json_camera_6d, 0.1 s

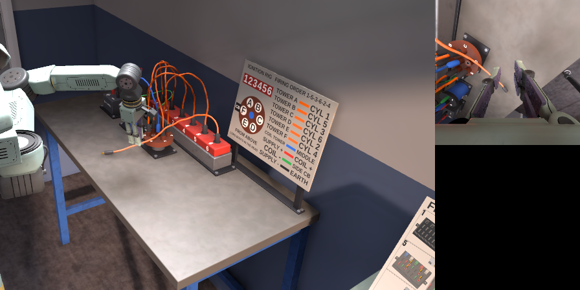R -279 -29 1561, -1 74 67, -39 61 -69, 27. Base. Camera 909, 7 -87 -50
{"arm": {"position": [-0.279, -0.029, 1.561], "rotation": [0.920, 0.268, -0.285, -0.392, 0.612, -0.687], "gripper": 0.027}, "base": [0.000, 0.000, 0.000]}

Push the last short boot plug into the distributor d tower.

{"arm": {"position": [-0.334, -0.031, 1.601], "rotation": [0.975, 0.195, -0.109, -0.206, 0.590, -0.781], "gripper": 0.027}, "base": [0.000, 0.000, 0.000]}
